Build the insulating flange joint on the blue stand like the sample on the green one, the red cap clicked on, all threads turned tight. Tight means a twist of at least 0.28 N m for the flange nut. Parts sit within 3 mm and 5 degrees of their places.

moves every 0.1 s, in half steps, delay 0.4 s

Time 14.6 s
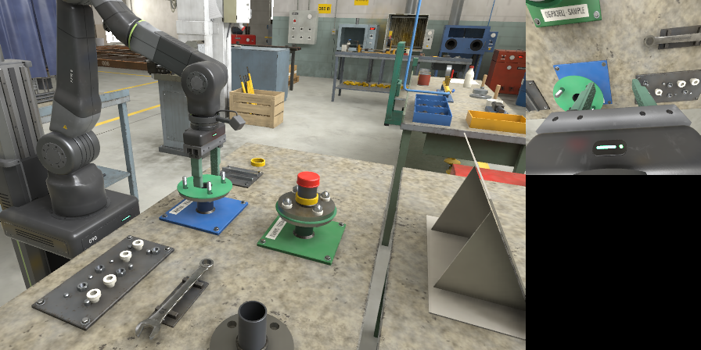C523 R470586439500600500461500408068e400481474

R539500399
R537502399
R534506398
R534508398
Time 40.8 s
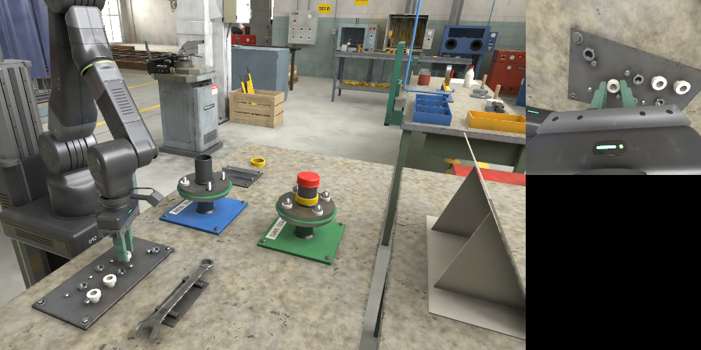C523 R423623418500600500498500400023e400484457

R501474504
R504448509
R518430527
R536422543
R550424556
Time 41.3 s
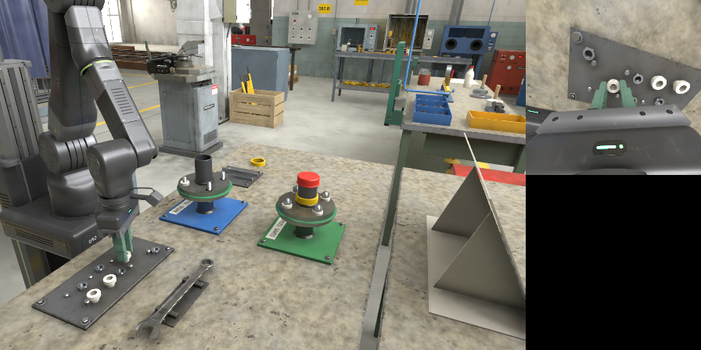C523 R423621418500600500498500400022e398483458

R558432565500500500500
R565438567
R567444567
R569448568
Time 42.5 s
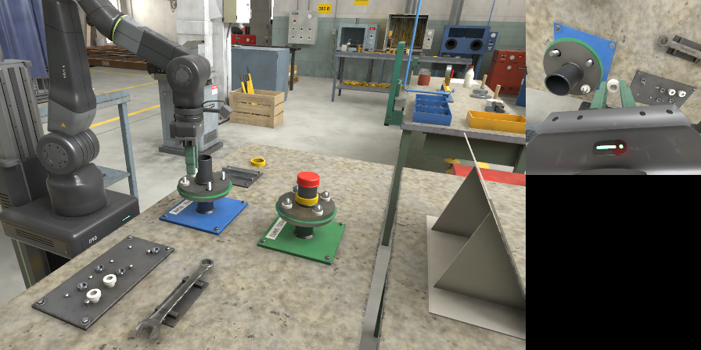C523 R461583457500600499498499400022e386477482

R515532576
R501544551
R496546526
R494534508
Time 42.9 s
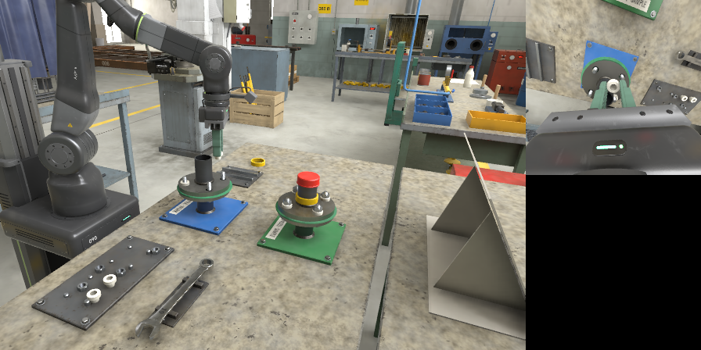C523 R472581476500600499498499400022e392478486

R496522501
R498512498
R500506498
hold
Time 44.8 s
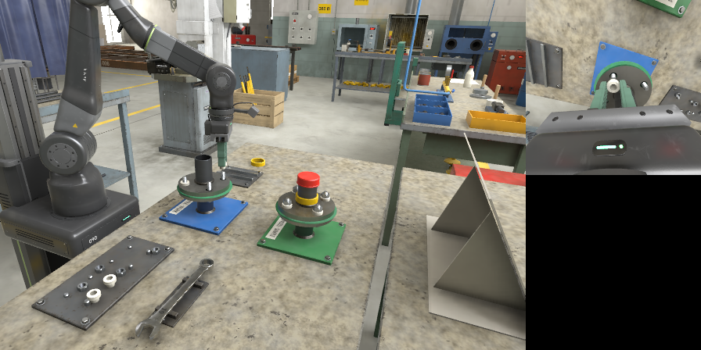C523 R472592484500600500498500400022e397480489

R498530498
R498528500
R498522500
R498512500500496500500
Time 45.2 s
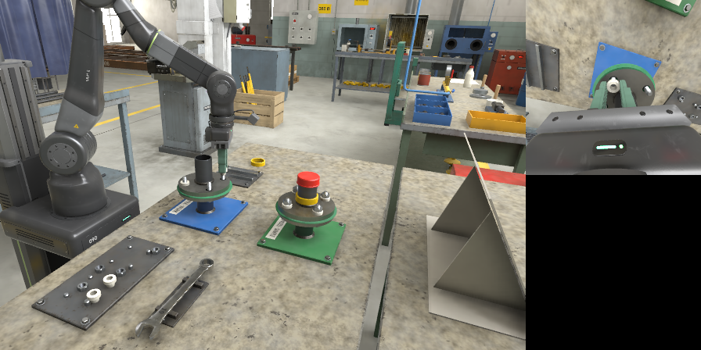C523 R472599484500600500498500400022e401481489

R498514500500476500500
R498512500500452500500
R498510498500442502500
R498510498500444502500
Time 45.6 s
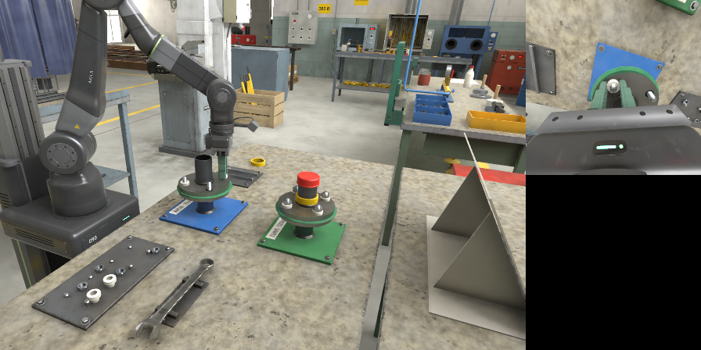C523 R473602484500600500499500400022e404482490

R498506500500464500500
hold
hold
R498500500
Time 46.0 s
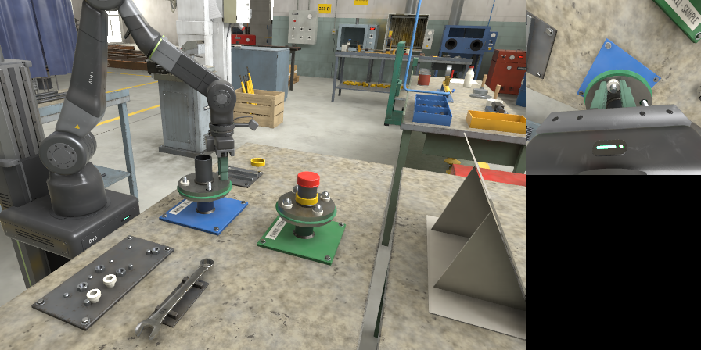C523 R472603484500600500537500407022e404482490

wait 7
R498498498500500500510
R498498498500500500509
hold
R500500500
hold
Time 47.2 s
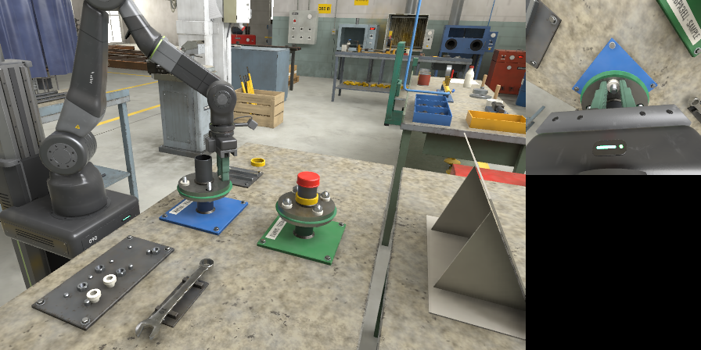C523 R472603484500600500542500409022e404482490

R498486500
R498462498
R502436491
R510414479500502500500
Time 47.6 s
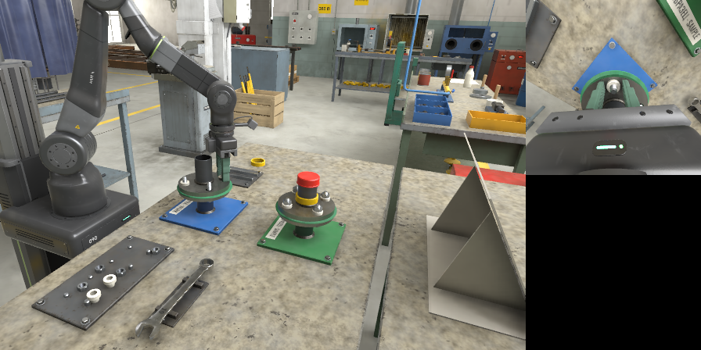C523 R473603484500600500542500409031e404482490

R505412460500504500500
R494424440500504500504
R478446421500506500500
R463470408500506500500
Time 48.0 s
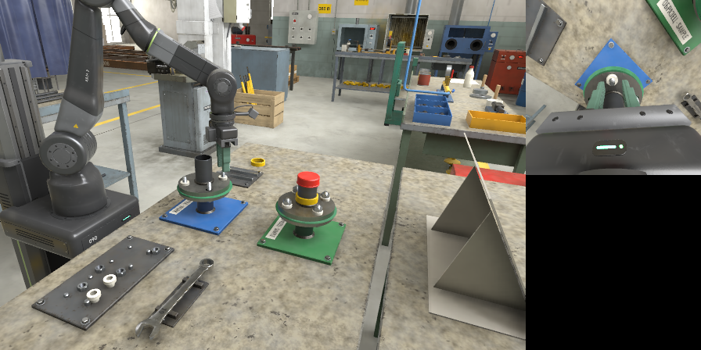C523 R474590482500600500541500409031e397480488

R451492402500506500500
R445508404500506500500
R442518407498508500500
R438524409498508500500
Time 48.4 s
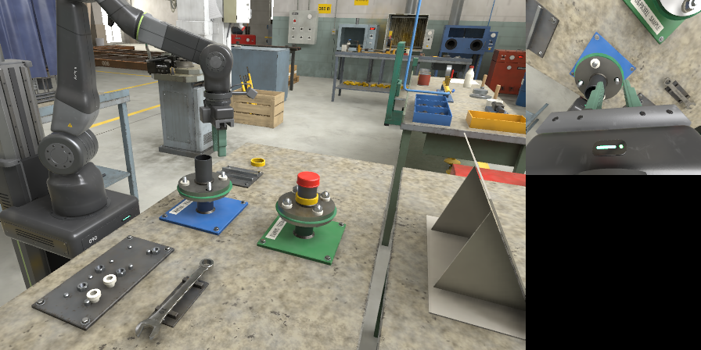C523 R469578466500600500537500407035e389477483

R439528411498506500500
R439532413498506500500
R440538415498508500500
R440540415498508500500
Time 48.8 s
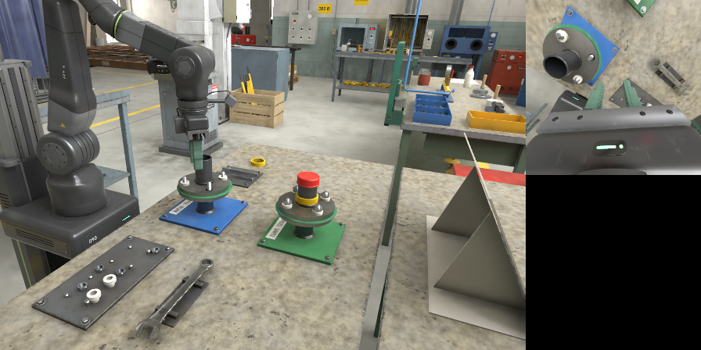C523 R457581445500600501532500405035e384477479

R440542415498506500500
R438546418498506500500
R441550419500506502500
R443554421500504502500
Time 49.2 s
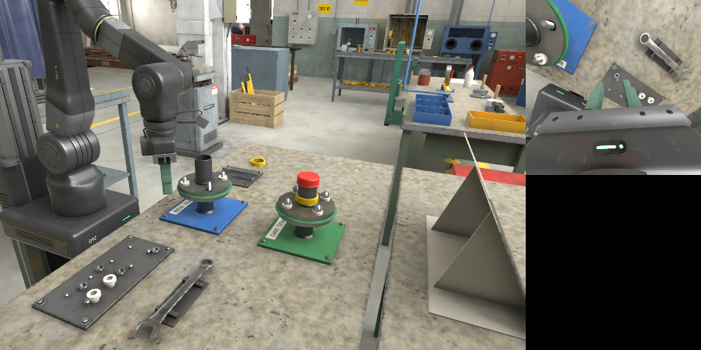C523 R443589426501600500527500404035e385477474

R448560426498504500500
R451566431
R464566449
R479560472
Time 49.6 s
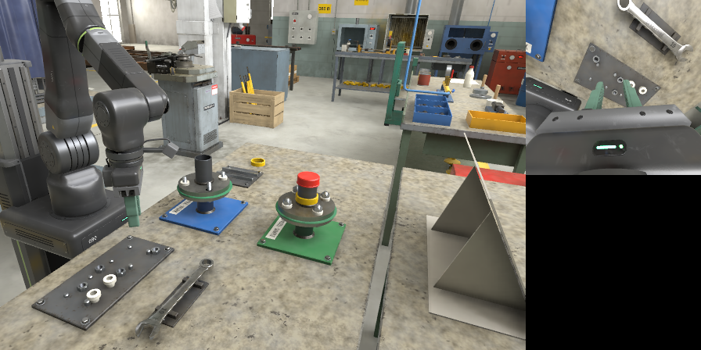C523 R430600408500600501523501403035e390480464

R491544490
R496528499
R498516502
R500508502
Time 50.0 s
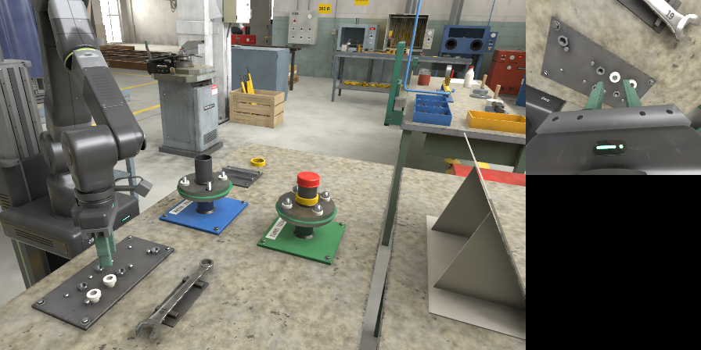C523 R422613397500600501522501402035e396485451

hold
hold
hold
hold
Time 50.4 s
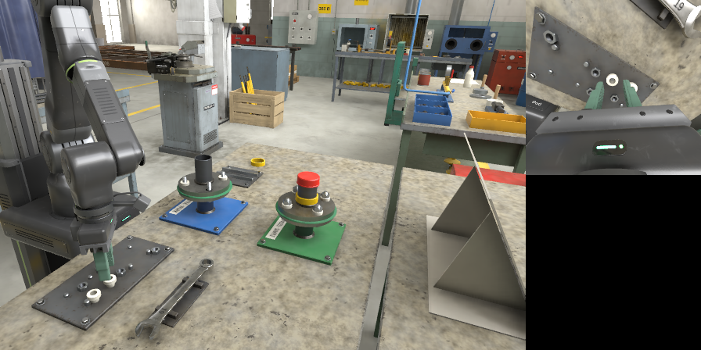C523 R422618396500600500522500402035e398486448

hold
R501500504
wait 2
R498502502
R498514502
R498526502
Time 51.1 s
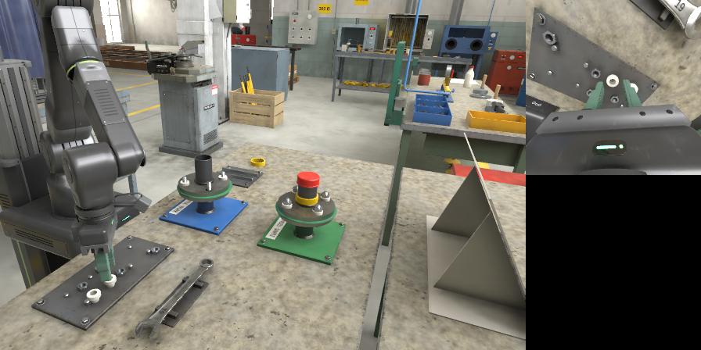C523 R422618397500600500522500402035e398486448

R500524502
R500514502
hold
hold
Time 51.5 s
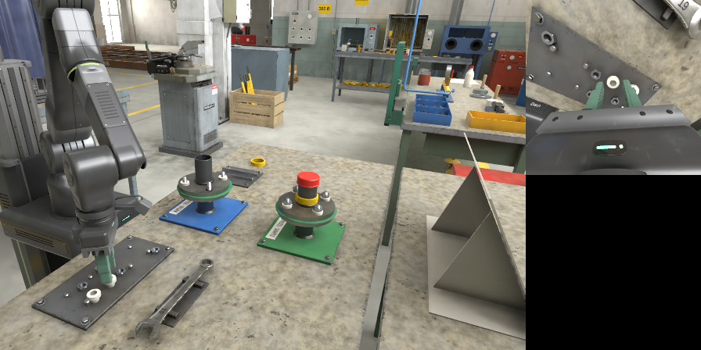C523 R422621397500600500522500402035e400488446

R498498502500500500465
hold
hold
hold
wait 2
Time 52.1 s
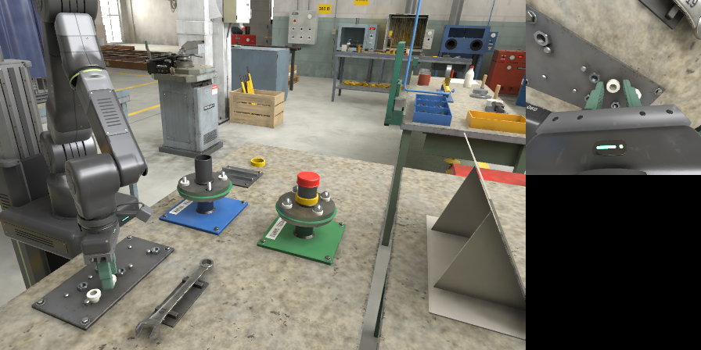C523 R422623397500600500522500402035e401489445

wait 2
R499474504
R502448510
R509428531500504500500
R519420555500508500500
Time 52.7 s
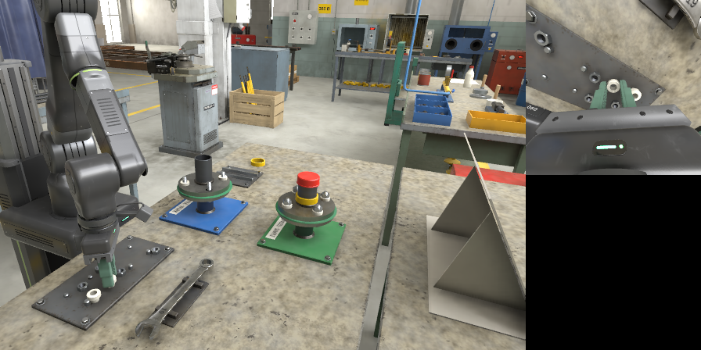C523 R422623397500600500522500402023e401489445

R525424574500512500500
R527432584500514500500
R526438588500514500500
R525444593502514500500
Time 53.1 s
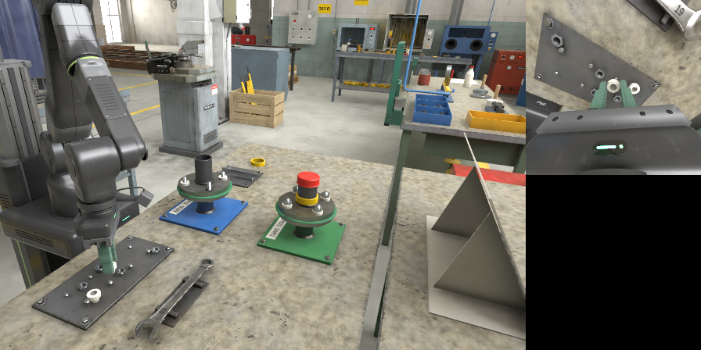C523 R424611401500600500520500402023e393482457

R528448594502516500500
R526452597502516500500
R527456599502516500500
R527458599502516500500
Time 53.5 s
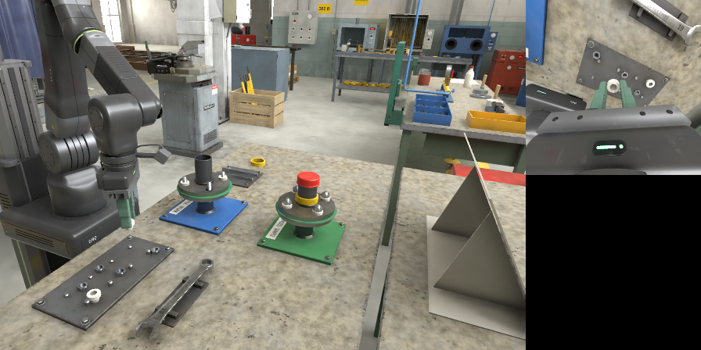C523 R430597420500600499510499400023e382477474

R527460601502516500500
R529462602502516500500
R529466602502516500500
R531470602502516500500
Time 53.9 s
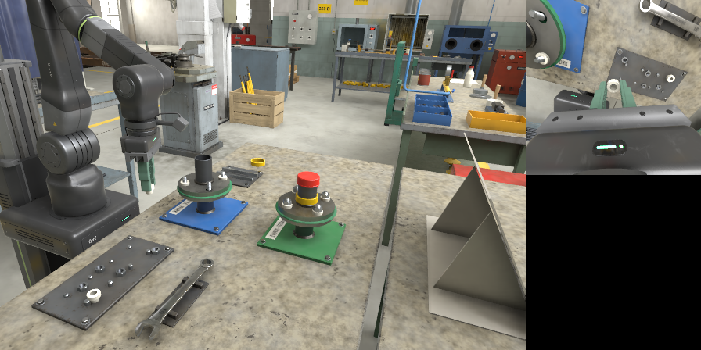C523 R436586441500600499498499400023e370475482

R534474603502516500500
R536480603502514500500
R538498594502510500500
R538518584502508500500
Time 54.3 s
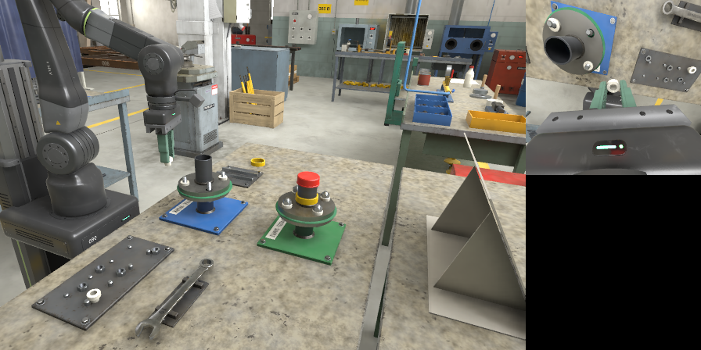C523 R442578463500600499485499401023e364475484

R532546560502506500500
R523566538
R512564518
R503550505
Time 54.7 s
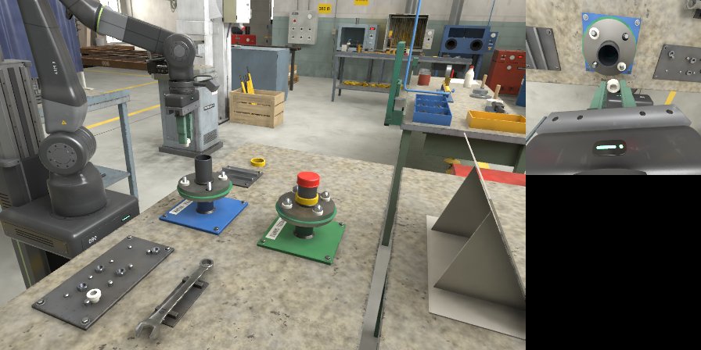C523 R450576484500600499476499403023e369475485

R500532500
R500518500
R500510500
hold
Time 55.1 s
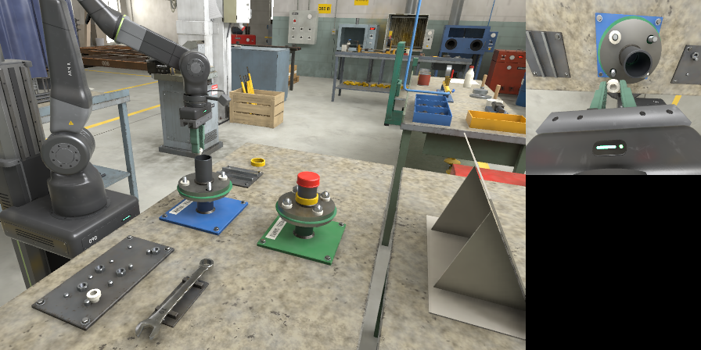C523 R454588492500600500474500403023e380476488

hold
R500500498
hold
hold
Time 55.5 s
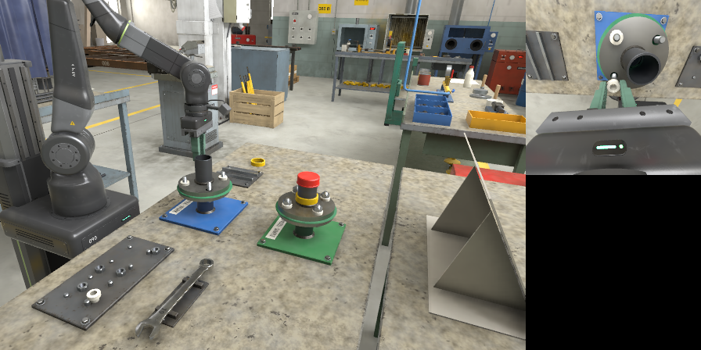C523 R455592492500600500474500403023e382476488

hold
hold
R498500498
R497500497
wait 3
R500512500
R500526500
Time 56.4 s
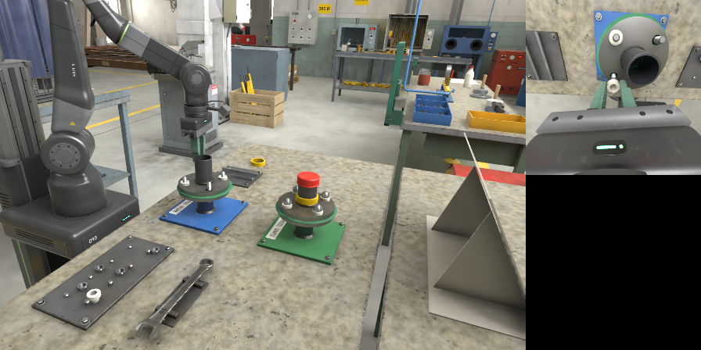C523 R454592491500600500474500403023e382476488

R500532498
R500530498
R500530498
R500528500
R498522500
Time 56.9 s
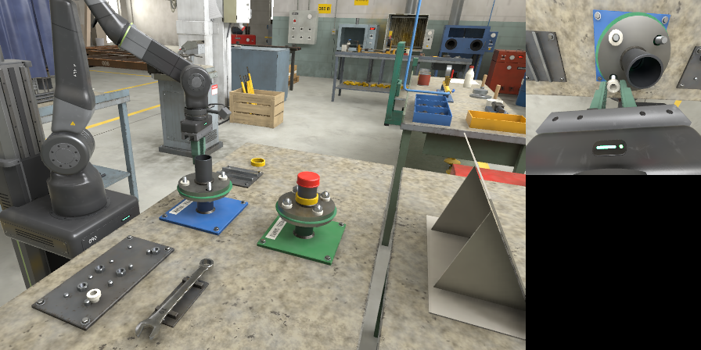C523 R455596491500600500474500403023e385477489

R498512500500504500500
R498504498500526500500
R500504498500548500500
R500504498500558500500
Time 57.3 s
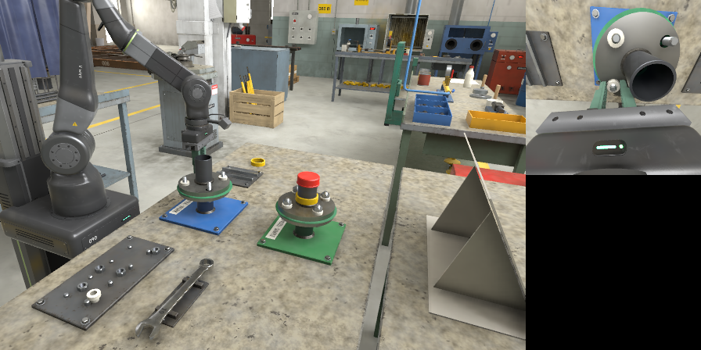C523 R455603491500600500474500403023e390478491

R500504498500556500500
R498504500500536500500
hold
hold
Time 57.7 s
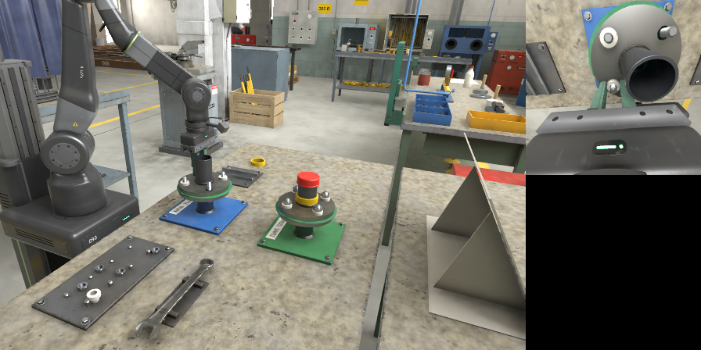C523 R455603491500600500452500412023e391478491

hold
R500500500500500500500
hold
hold
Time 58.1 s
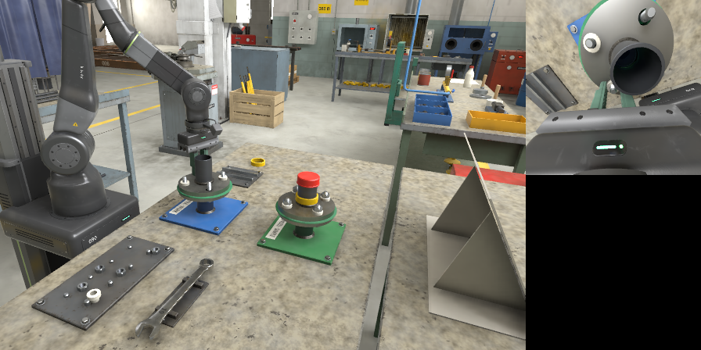C523 R455603491500600500435500424022e391478491

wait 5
R500500500500500500510
R500500500500500500509
hold
hold
R498494498
R498474498
R493454497
R481438488
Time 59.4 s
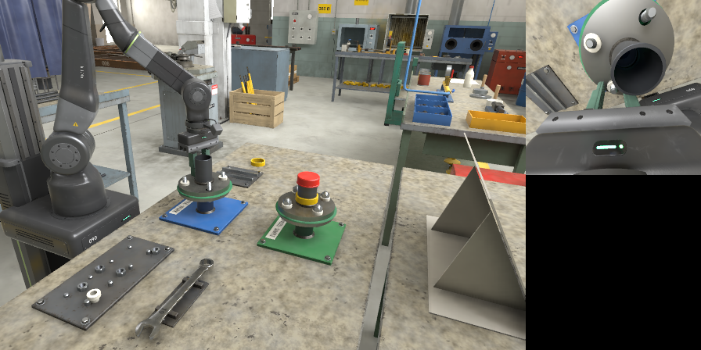C523 R455603491500600500435500424031e391478491

R465434473
R451448448
R446466424500502500504
R448484407
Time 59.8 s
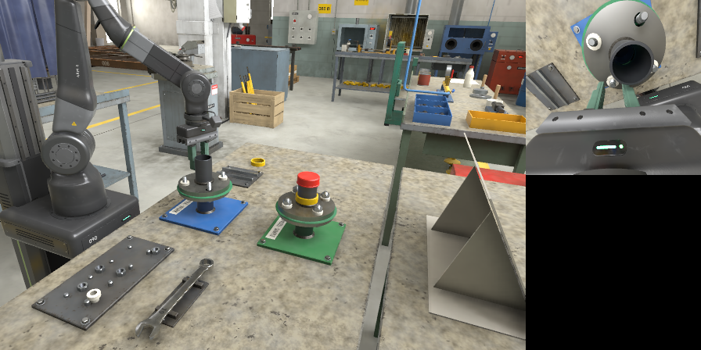C523 R453594490500600500435500424031e382476488

R453496400
R460506396
R466510395
R467514393
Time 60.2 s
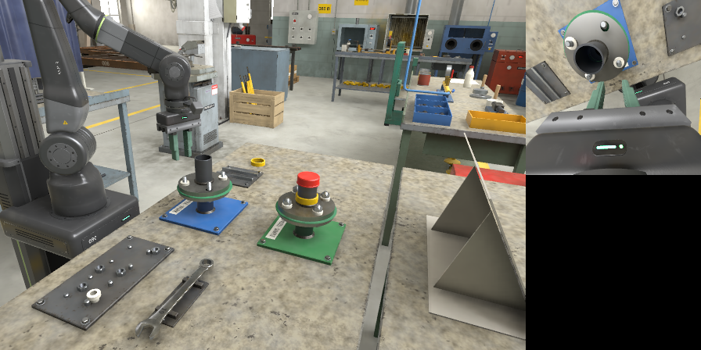C523 R442586475501600500434501425031e366475484

R469518392
R474520393498498502500
R476522393
R478524392498500500500
